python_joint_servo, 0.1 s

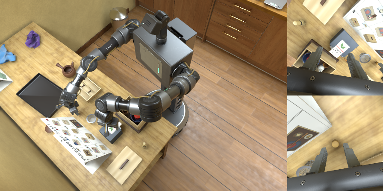R joints 89 0 -135 32 -62 36 -39, 689 -202 57, -1 0 -100, -17 -99 0, 40. L joints 120 14 -120 89 -69 29 23, 569 154 272, 1 1 -100, 65 -76 0, 61. Torso joints 745. Base. Camera 630 631 1453, -26 -39 -88, -78 62 -5
right.servo_j([1.548, -0.003, -2.351, 0.551, -1.076, 0.633, -0.675])
right.gripper.move(0.040)
left.servo_j([2.099, 0.247, -2.094, 1.552, -1.205, 0.510, 0.403])
left.gripper.move(0.061)
torso.move(0.745)
base.move(0.000, 0.000, 0.000)

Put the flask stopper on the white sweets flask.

right.servo_j([1.543, -0.008, -2.354, 0.545, -1.071, 0.631, -0.670])
left.servo_j([2.099, 0.247, -2.094, 1.550, -1.205, 0.511, 0.402])
left.gripper.move(0.060)
